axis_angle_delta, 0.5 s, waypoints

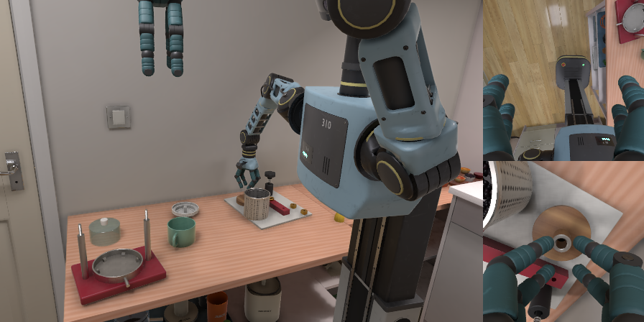R 72 -708 894, 0 0 -100, 71 -71 0, 19, tips 19 -17 131, 19 18 131, -19 18 131, -19 -18 131. L 456 123 1456, 0 0 -100, 0 -100 0, 112, tips 19 66 131, 19 -66 131, -19 -66 131, -19 66 131. Base. Camera 472 667 1490, -25 -91 -32, -97 24 5

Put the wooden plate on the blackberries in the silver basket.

right position: -0.1 0.3 -4.8; rotation: -0.98 -0.18 -0.09 0.2; gripper: 1.9; thumb: 0.0 0.0 0.0; index: 0.0 0.0 0.0; middle: 0.0 0.0 0.0; ring: 0.0 0.0 0.0
left position: 0.1 0.0 0.0; rotation: -0.32 -0.92 -0.21 0.1
base: 0.0 0.0 0.0
